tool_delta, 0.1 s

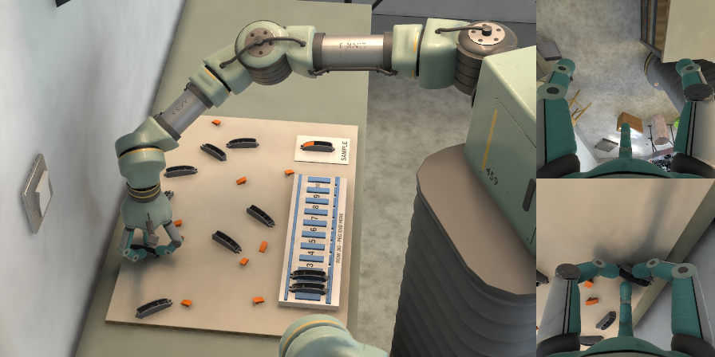R -234 1267 1059, -2 100 -8, -96 0 28, 21, tips 0 -19 133, 17 9 133, -16 9 133. L 49 1007 497, 0 100 0, -31 0 95, 142, tips 0 82 147, 71 -41 147, -71 -41 147. Base. Camera 2113, -1 71 70, 100 1 0

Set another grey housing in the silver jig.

R500500499500500500492t500504500i496498500m504497500 L500500500 B500500500
